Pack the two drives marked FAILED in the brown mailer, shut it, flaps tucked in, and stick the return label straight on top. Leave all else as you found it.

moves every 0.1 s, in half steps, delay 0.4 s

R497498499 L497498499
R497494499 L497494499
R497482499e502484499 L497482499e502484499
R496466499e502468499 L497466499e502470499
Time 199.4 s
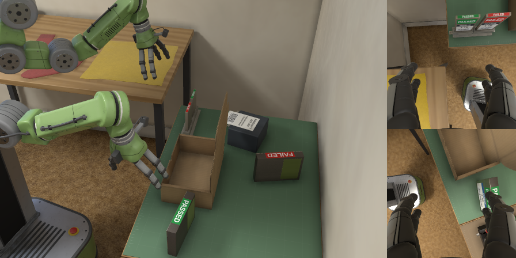C539 R467703460516597520586496449127t518426647i518574647m482574647r482426647e386667465 L470703600528596493472501404126t518574647i518426647m482426647r482574647e390681580

R496452499e502456499 L496452499e503456501
R496448499e502452499 L496446499e503450501
R497450499e504452499 L497448499e503452501
R497454499e502456499 L497454499e503456501
R497456499e502456499 L497456499e502456499
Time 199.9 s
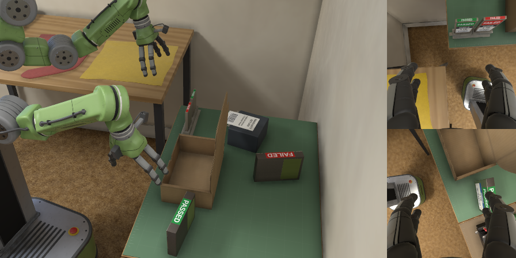C539 R467696460516597520586496449127t518426647i518574647m482574647r482426647e386661465 L470697600528596493472501404126t518574647i518426647m482426647r482574647e390675580

R497456499e502456499 L497456499e502456499
R497458499e502456499 L497456499e502458499
R496458499e502458499 L497456499e502460499
R496462499e500462500 L497462499e502464499
R497476499e500472500 L497476499e499474498
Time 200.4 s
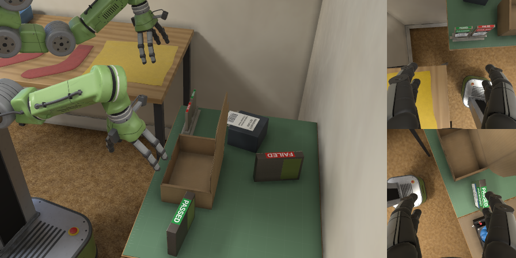C539 R467684460516597520586496449127t518426647i518574647m482574647r482426647e386649465 L470684600528596493472501404126t518574647i518426647m482426647r482574647e390663580

R497492499
hold
hold
hold
hold
